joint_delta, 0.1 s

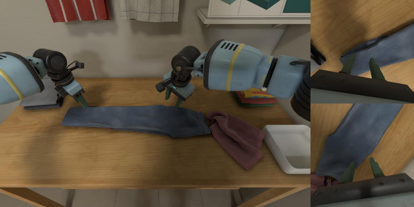R joints 119 16 -103 70 -89 69 -82, 634 -73 95, 18 10 -98, 67 72 20, 44. L joints 107 39 -84 65 86 -80 -13, 647 319 77, 10 -9 -99, -62 -79 1, 43. Torso joints 411. Base. Head 0 45. Camera 193 0 519, 71 0 -71, 0 -100 0

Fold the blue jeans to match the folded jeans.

R504522502527499499454500 L496514507509500503544503 B500500500
